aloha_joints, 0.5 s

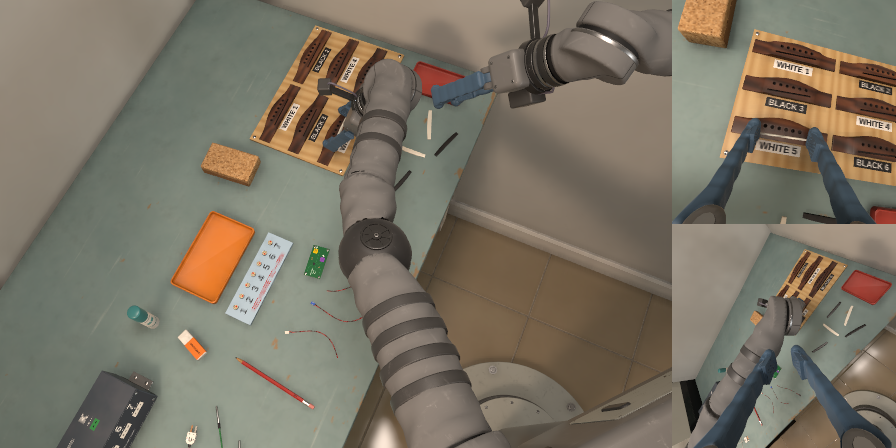R joints 86 32 -68 111 -137 90 58, 578 0 332, 49 45 -74, 4 -87 -50, 22. L joints 79 0 -99 36 -143 82 65, 771 117 37, 39 29 -88, 67 -74 5, 67. Camera 182 309 1071, 36 -8 -93, -42 -91 -8
[1.371, 0.008, -1.726, 0.636, -2.493, 1.436, 1.133, 0.54, 1.498, 0.565, -1.188, 1.942, -2.386, 1.564, 1.004, 0.17]

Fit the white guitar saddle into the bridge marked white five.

[1.372, 0.008, -1.741, 0.642, -2.497, 1.451, 1.120, 0.49, 1.498, 0.564, -1.188, 1.943, -2.386, 1.564, 1.005, 0.17]
